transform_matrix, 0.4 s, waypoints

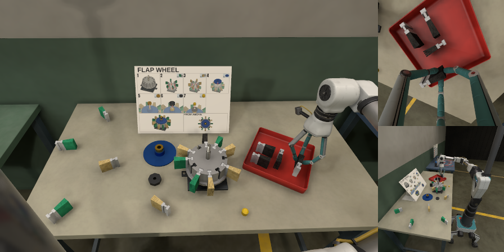R 494 -531 90, -4 2 -100, -3 -100 -2, 17, tips 0 -14 199, 12 7 199, -14 8 199. Base. Camera -1 -86 752, 72 -4 -69, -5 -100 1
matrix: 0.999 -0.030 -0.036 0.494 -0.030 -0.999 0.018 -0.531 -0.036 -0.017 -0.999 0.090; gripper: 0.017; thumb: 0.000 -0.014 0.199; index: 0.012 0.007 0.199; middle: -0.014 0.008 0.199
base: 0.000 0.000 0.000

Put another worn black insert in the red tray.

matrix: 0.999 -0.014 -0.031 0.494 -0.014 -1.000 0.019 -0.528 -0.031 -0.019 -0.999 0.049; gripper: 0.002; thumb: 0.000 -0.008 0.197; index: 0.006 0.003 0.197; middle: -0.006 0.002 0.196
